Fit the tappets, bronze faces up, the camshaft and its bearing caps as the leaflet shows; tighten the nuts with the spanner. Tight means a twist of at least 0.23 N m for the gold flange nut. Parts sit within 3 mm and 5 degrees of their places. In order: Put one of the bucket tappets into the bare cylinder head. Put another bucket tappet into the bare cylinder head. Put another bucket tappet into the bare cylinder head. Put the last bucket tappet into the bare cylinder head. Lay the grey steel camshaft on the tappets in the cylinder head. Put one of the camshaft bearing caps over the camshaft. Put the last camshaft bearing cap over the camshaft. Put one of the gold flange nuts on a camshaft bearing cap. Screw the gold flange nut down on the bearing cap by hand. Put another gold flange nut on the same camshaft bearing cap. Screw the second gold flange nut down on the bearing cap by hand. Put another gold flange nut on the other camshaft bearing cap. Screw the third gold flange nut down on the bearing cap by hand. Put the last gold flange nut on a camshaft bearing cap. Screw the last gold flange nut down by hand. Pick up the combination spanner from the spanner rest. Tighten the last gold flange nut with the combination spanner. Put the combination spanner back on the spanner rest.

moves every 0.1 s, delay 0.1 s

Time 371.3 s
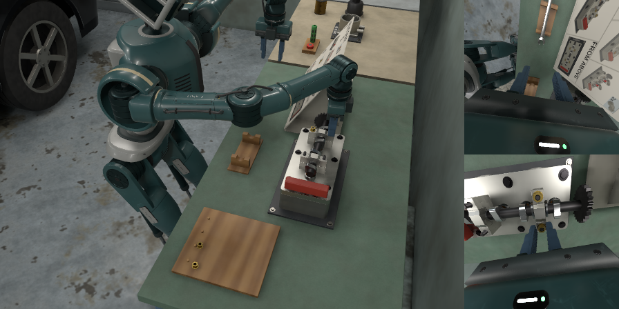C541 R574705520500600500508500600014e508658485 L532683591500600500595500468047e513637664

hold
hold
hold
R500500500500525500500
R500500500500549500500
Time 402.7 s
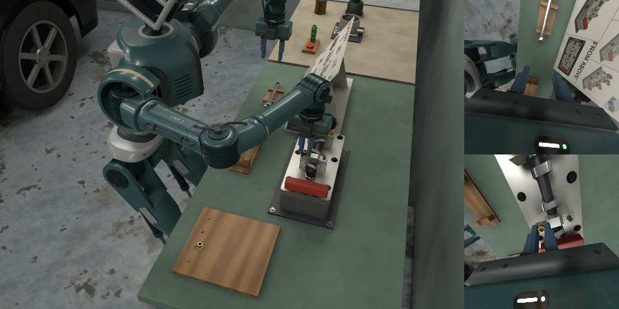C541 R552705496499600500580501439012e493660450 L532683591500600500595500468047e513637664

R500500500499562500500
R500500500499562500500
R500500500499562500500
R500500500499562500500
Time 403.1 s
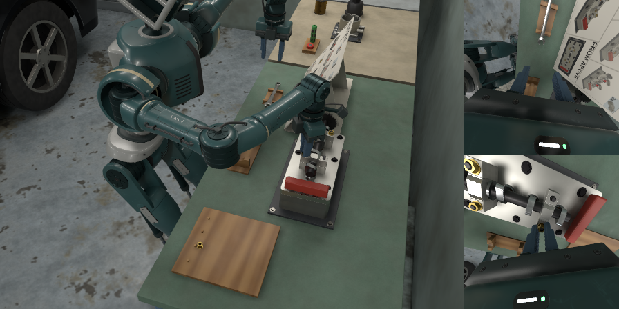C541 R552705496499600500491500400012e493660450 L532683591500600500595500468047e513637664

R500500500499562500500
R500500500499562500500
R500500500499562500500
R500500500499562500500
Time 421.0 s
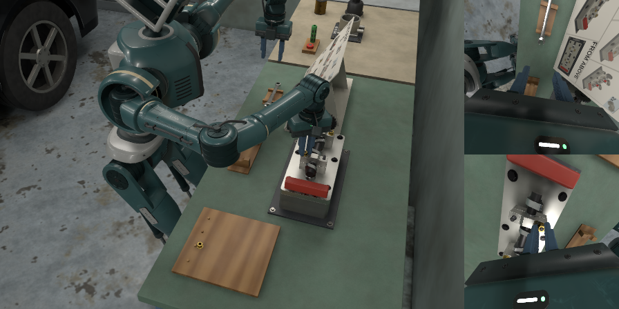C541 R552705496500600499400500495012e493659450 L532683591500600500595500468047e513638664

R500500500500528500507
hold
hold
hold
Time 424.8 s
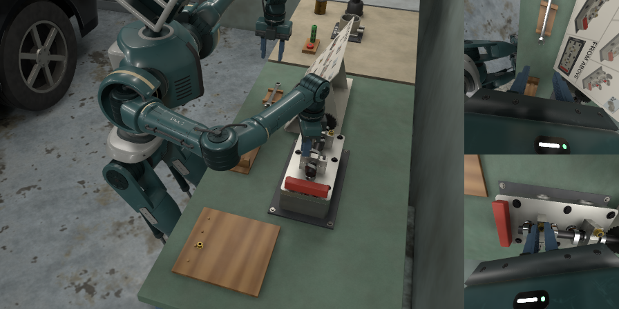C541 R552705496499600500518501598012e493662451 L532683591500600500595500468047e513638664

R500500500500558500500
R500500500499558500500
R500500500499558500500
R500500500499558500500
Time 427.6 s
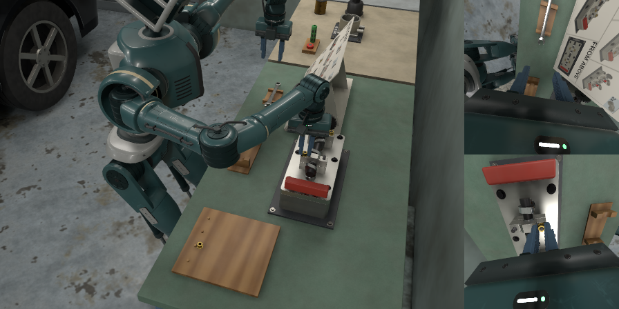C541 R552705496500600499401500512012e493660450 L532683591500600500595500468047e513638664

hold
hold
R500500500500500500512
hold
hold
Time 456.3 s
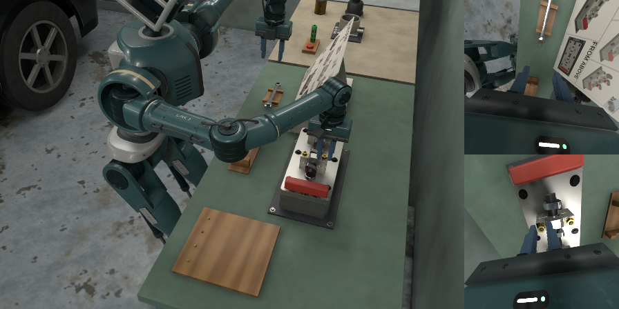C541 R565705491500600499405500531019e499663458 L532683591500600500595500468047e513637664

R500500500500452501500
R500500500501440500500
R500500500501438500500
R500500500500438500500
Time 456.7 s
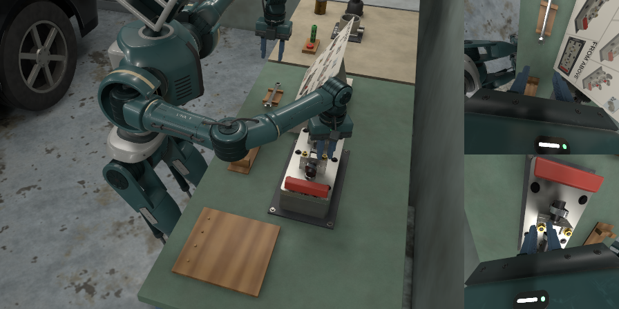C541 R565705491499600500411499455019e499662458 L532683591500600500595500468047e513637664

R500500500500438500500
R500499500500438500500
R500499499500438500500
R500500500500438500500
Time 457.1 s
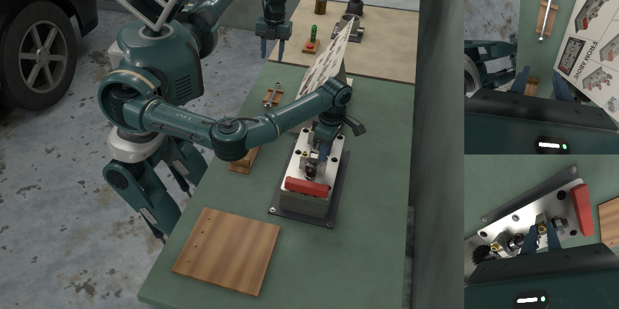C541 R565705491499600499468499405019e499662458 L532683591500600500595500468047e513637664

R500500500501438500500
R500500500501438500500
R500500500500438500500
R500500500500438500500
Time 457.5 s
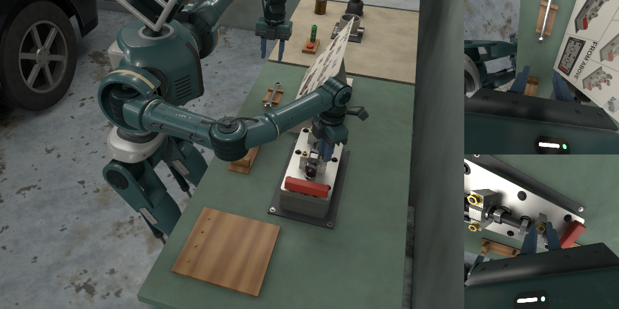C541 R565705491500600499563500422019e499662458 L532683591500600500595500468047e513637664

R500500501500438501500
R500500500500438501500
R500500500500437500500
R500500500501438500500
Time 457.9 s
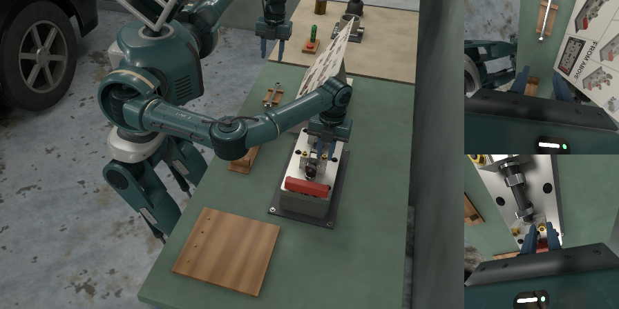C541 R565705491500600499600500501019e499661458 L532683591500600500595500468047e513637664

R500500500501438500500
R500500500500438500500
R500500500500438500500
R500500500500438501500
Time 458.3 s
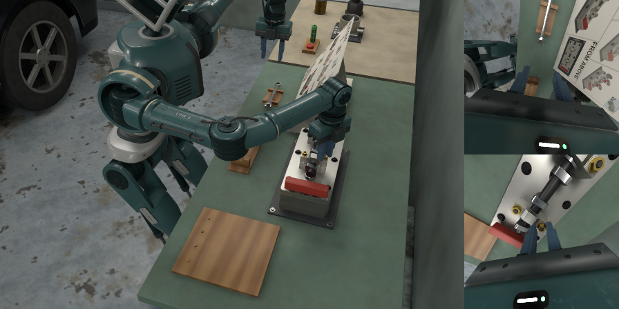C541 R565705491500600499571500571019e498661458 L532683591500600500595500468047e513637664

R500500500500439501500
R500500500500444500500
R500500500500454500481
R500500500500472500500
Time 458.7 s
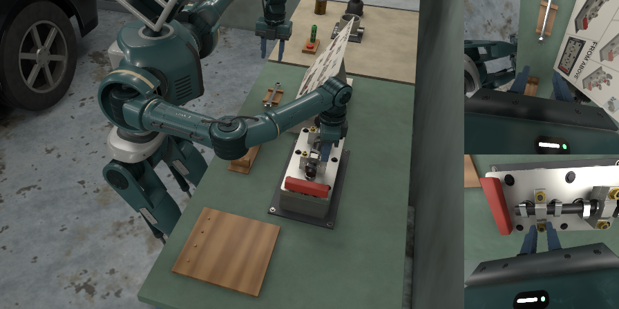C541 R565705491500600500496500600019e499661458 L532683591500600500595500468047e513637664

hold
hold
R500500500500504500500
R500500500500525500500
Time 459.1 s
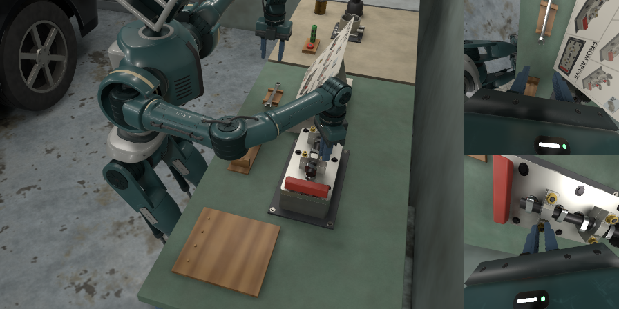C541 R565705491500600499481501598012e499661458 L532683591500600500595500468047e513637664

R500500500500548500500
R500500500500560500500
R500500500500561500500
R500500500499562500500
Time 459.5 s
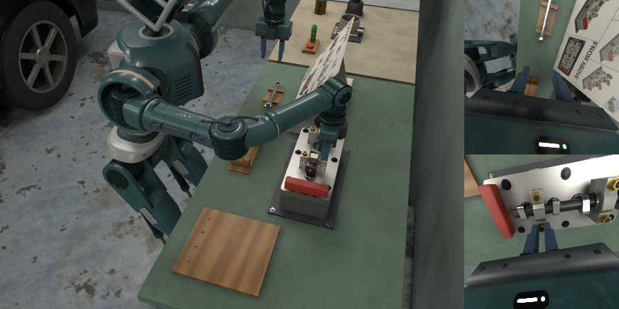C541 R565705492499600500545501589012e499661458 L532683591500600500595500468047e513637664

R500500500499562500500
R500500499499562500500
R500500499500562499500
R500500499499562499500
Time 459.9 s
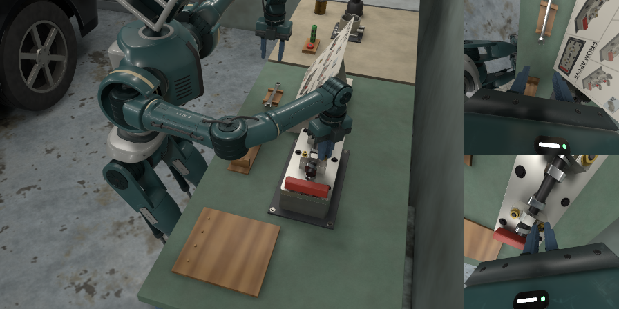C541 R565705492499600500598501521012e499661458 L532683591500600500595500468047e513637664

R500500499499562500500
R499500499500563500500
R499500499500562500500
R499500499500562500500
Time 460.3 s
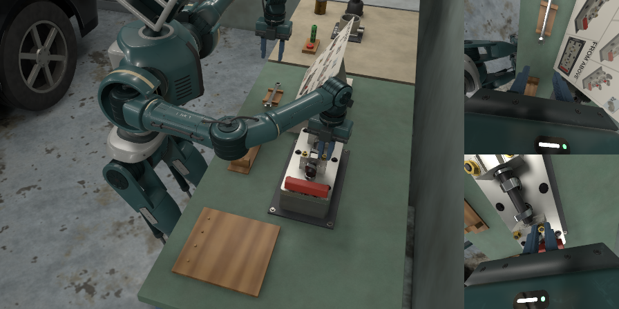C541 R565705492500600500577500437012e499661458 L532683591500600500595500468047e513637664

R499500499499562500500
R499500500499562500500e502504502
R499500500500563500500
R499500500500563500500
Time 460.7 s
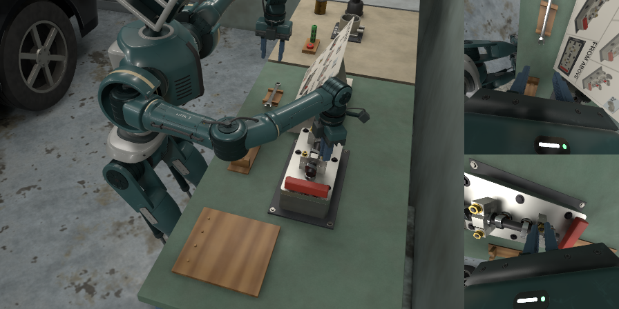C541 R565705491500600500488500401012e499663458 L532683591500600500595500468047e513638664

R499500500500562500500
R499500500500561501500
R499500500500562501500
R499500500500562500500
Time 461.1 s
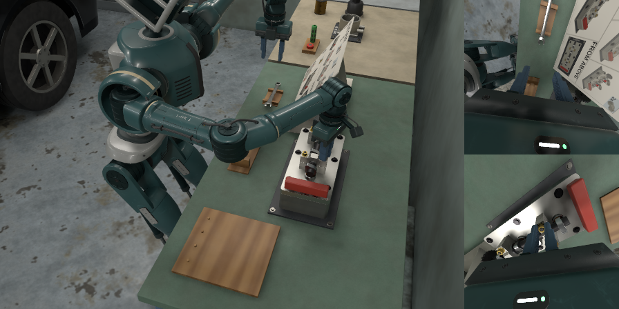C541 R565705491500600500422500438012e499663458 L532683591500600500595500468047e513638664

R499500501499561500500
R499500501500555500500
R499500501500546500510
R500500501500527500507
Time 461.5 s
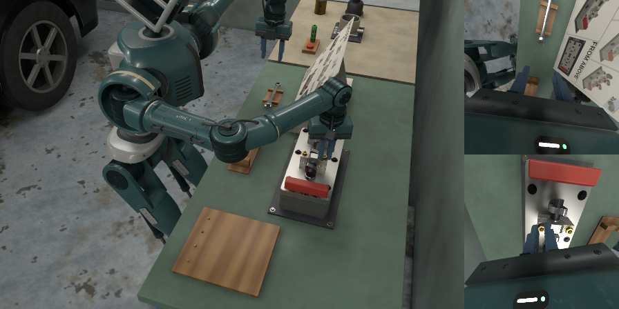C541 R565705491500600499403500522015e499663458 L532683591500600500595500468047e513638664

R500500500500510500500
R500500499500502500500
hold
hold
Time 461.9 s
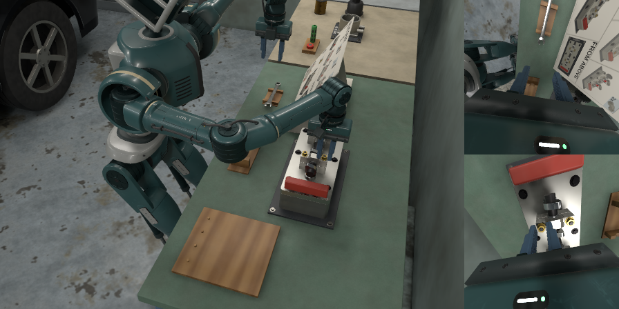C541 R565705491500600499405500532019e499663458 L532683591500600500595500468047e513638664

R500500500500475500500
R500500500500450500500
R500499500500439500500
R500499501501438501500
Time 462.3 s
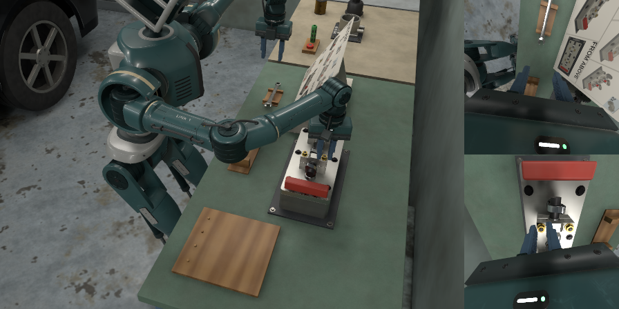C541 R565705491500600499401500487019e499663458 L532683591500600500595500468047e513638664

R500500501500438501500
R501500500500438500500
R501500499500438500500
R500500499501438500500
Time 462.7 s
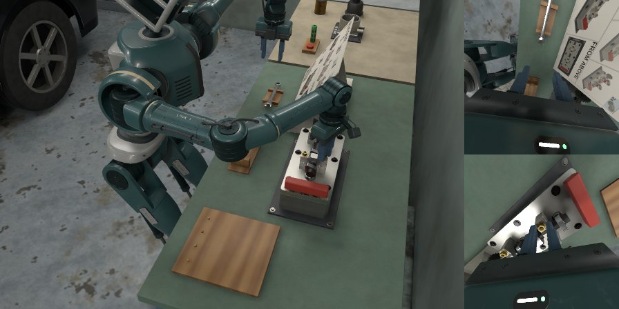C541 R565705492499600499448499415019e499662459 L532683591500600500595500468047e513638664

R500500500501438500500
R500500500500438500500
R500500500500437500500
R500500500500438500500
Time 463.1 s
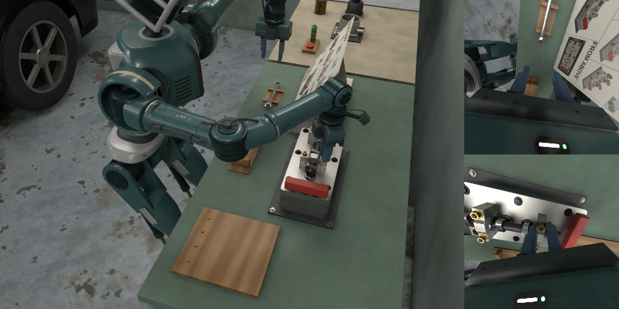C541 R565705491500600499534499406019e499662458 L532683591500600500595500468047e513638664

R500500500500438500500
R500500500500438500500
R500500500501438501500
R500500500501438501500
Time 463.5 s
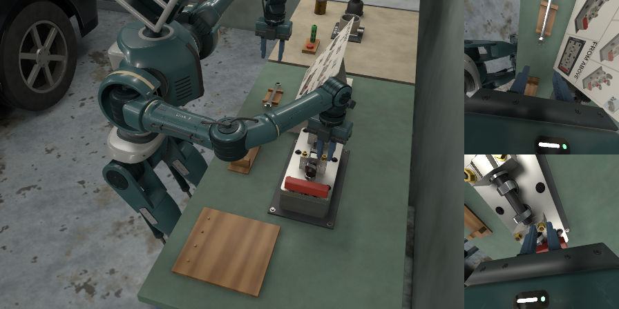C541 R565705491500600499598500478019e499662458 L532683591500600500595500468047e513638664

R499500501500437500500
R499500500500438500500
R500500500500438500500
R501500500500438501500
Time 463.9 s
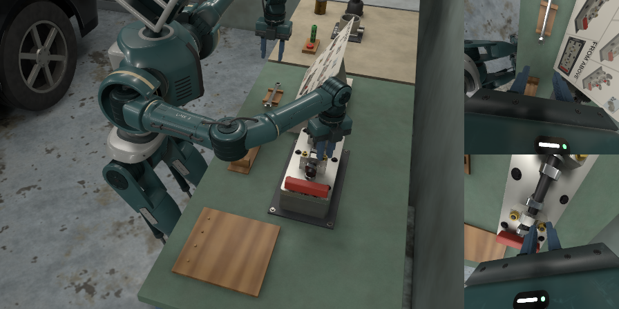C541 R565705491500600499578501563019e499662458 L532683591500600500595500468047e513638664

R500500500500438500500
R500499500500439500500
R500500500500445500500
R500500500500454501481
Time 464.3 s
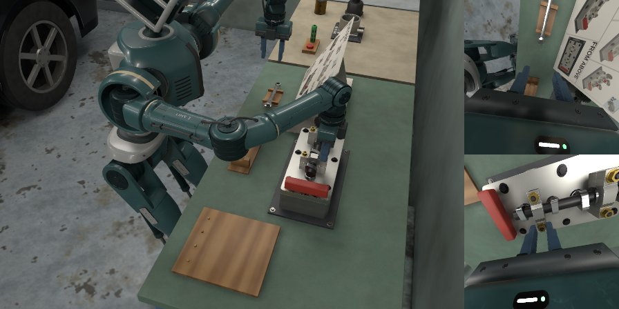C541 R565705491500600499504501600019e499661458 L532683591500600500595500468047e513638664

R500500500500472501500
hold
hold
hold
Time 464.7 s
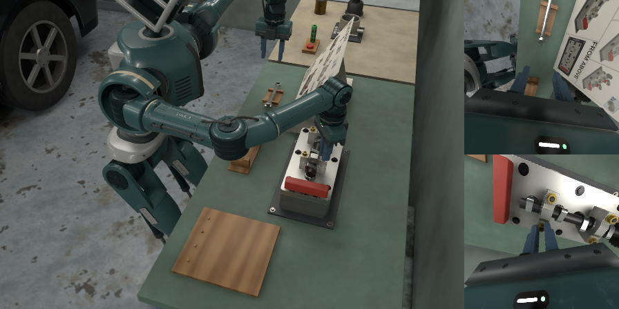C541 R565705491499600499480501598012e499661459 L532683591500600500595500468047e513638664

hold
R500500500500523499500
R500500500500546499500
R500500500500557500500
R500500500500558500500
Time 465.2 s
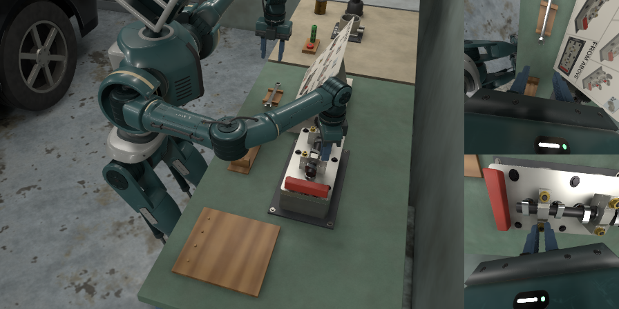C541 R565705491500600499521501598012e499661458 L532683591500600500595500468047e513638664

R500500500500558500500
R500500500500558500500
R500500500500558500500
R500500500499558500500
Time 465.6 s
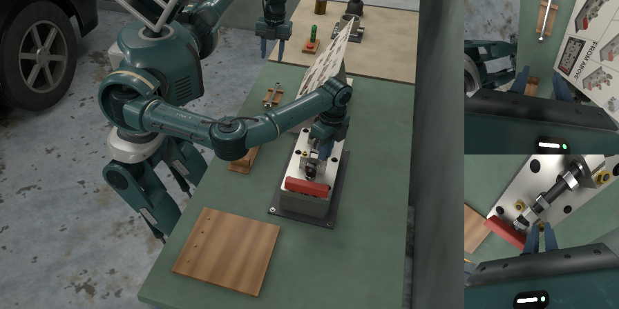C541 R565705492499600500587501550012e499662458 L532683591500600500595500468047e513638664

R500500500499558500500
R500500499499558500500
R500500499500558499500
R499500499500558499500
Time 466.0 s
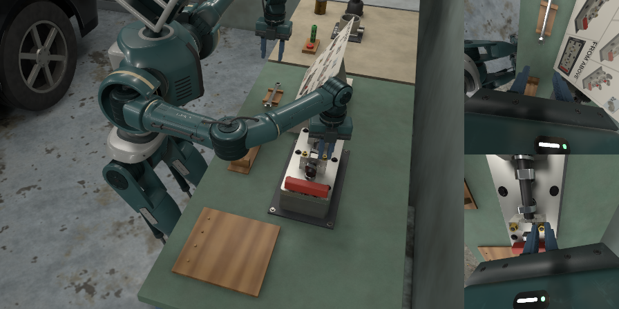C541 R565705492499600500595501469012e499662458 L532683591500600500595500468047e513638664

R499500500499557500500
R499500500499558500500
R499500500500558500500
R499500500500558500500
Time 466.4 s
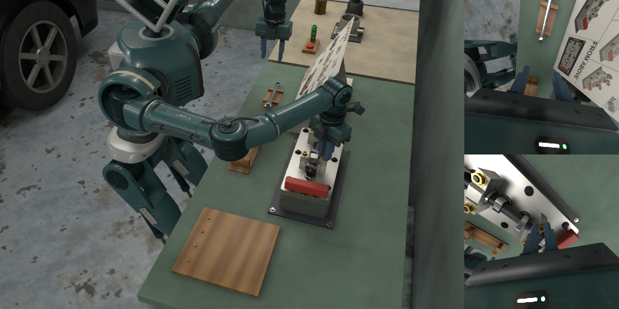C541 R565705491500600500532500405012e499662458 L532683591500600500595500468047e513638664

R499500500500558500500
R499500500500558500500
R499500500500558500500
R499500500500558501500
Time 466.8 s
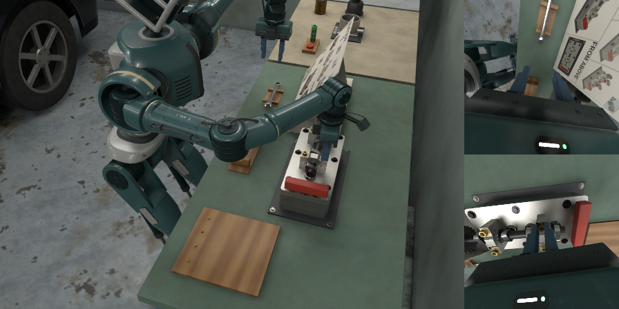C541 R565705491500600500460500408012e499662458 L532683591500600500595500468047e513638664

R499500500500558501500
R499500500500556500500
R499500500499549500500
R499500500500540500500
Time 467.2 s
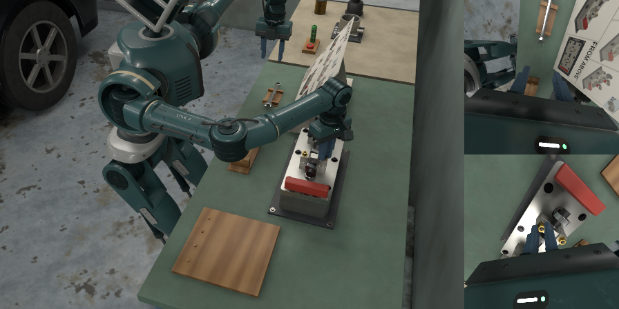C541 R565705491500600500406500466012e499662458 L532683591500600500595500468047e513638664

R499500500500531500500
R500500500500525500500
R500500500500521501500
R500500500500518500500
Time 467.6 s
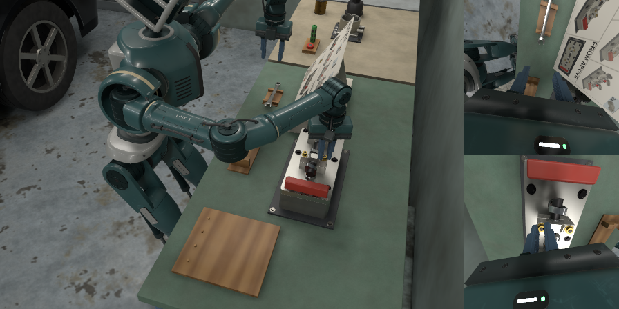C541 R565705491500600500401500512012e499663458 L532683591500600500595500468047e513638664

R500500500500517500500
R500500500500516500500
R500500500500497500500
hold
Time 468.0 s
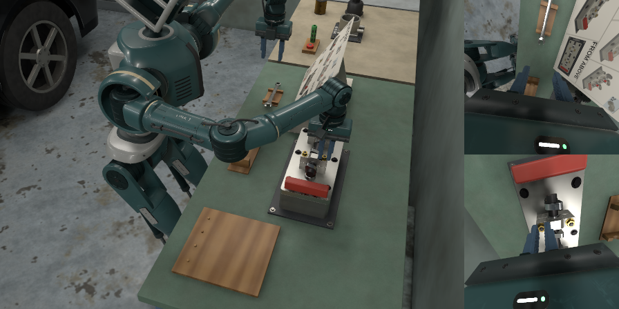C541 R565705491500600500405500530012e499663458 L532683591500600500595500468047e513638664

hold
hold
hold
R500500500500500500512
hold
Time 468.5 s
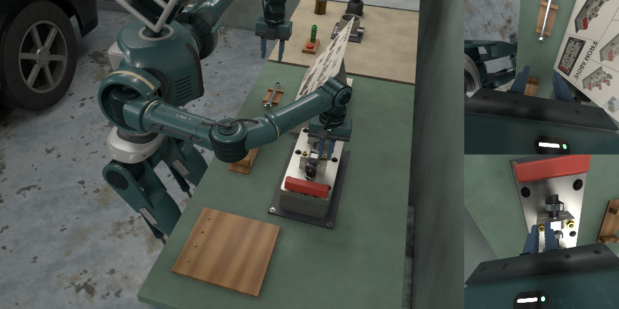C541 R565705491500600500402500522012e499663458 L532683591500600500595500468047e513638664

hold
hold
hold
hold
R500491500 L500508503501500500489
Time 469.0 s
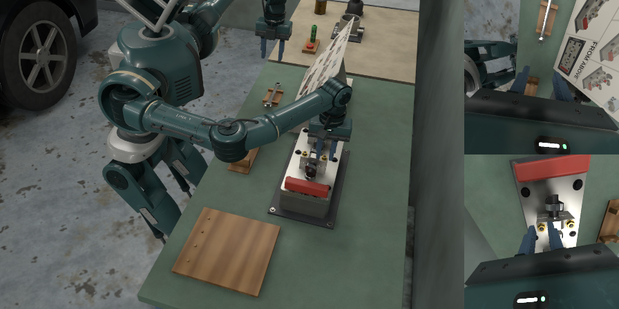C541 R565705491500600500402500522024e499663458 L532683591500600500595500468047e513638664

R498482498500500500516 L501518507503500499500
R487475489 L502534513507500498500
R472474477 L503547518509501496500
R458480465e464488456 L503557522511501496500
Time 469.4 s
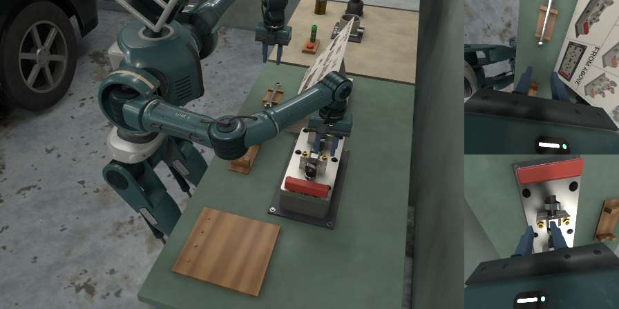C541 R562698488500600500402500522040e495659453 L533693595502600507595501468036e514643665

R449490458e454490451 L503561524512501496500
R446495455 L503559524512501496500e509524500
R445496455 L503554521511501496500e511526497
R445496455 L502540516508500497500
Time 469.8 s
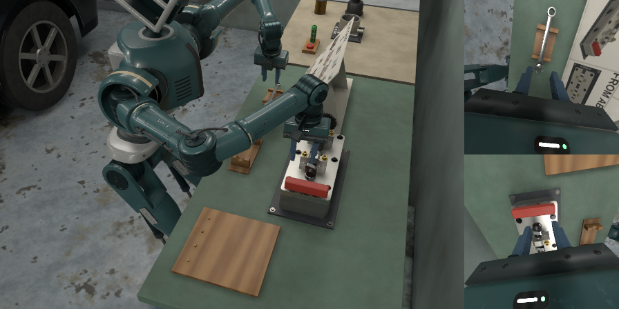C541 R538693469501600500402501522040e474657433 L535721606508597525594501467036e517652665

R444496455 L501524510505500497500
R444496454 L501511505
R445496455
R448496457
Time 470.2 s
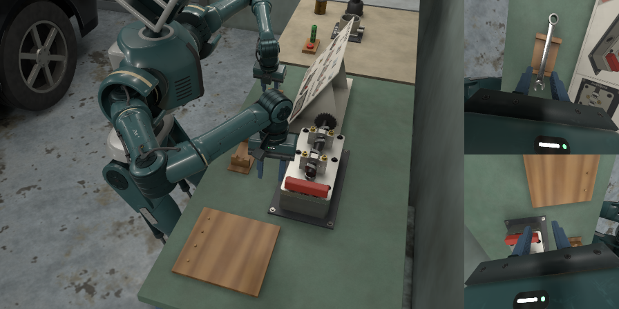C541 R519691452501600500402501522040e449659422 L535727609510595529594500467036e519655664

R453496461
R465497471
R478498482
R490499492
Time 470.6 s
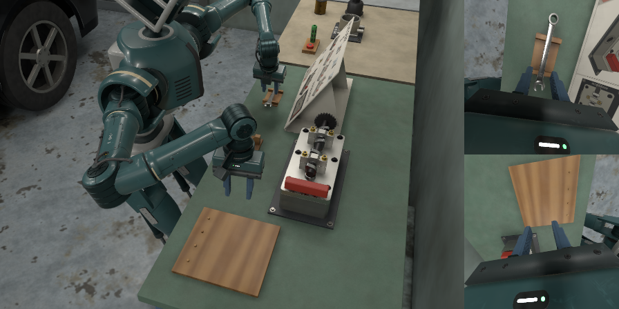C541 R501690438501600500402501522040e432661420 L535727609510595529594500467036e519655664

R497500497
hold
hold
L501507502500500500492e500506500
